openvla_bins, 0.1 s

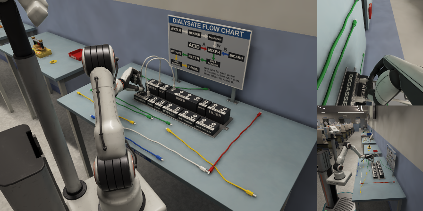R -89 -116 1490, 79 17 59, -33 -69 64, 0, tips 25 56 154, 27 74 156, 10 64 89, -14 61 79, -31 59 72. Base. Camera 836, -5 -82 -57

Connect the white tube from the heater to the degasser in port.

128 131 130 128 128 128 0 128 128 128 128 128 128 128 128 128 128 128 128 128 128 128 128 128 128
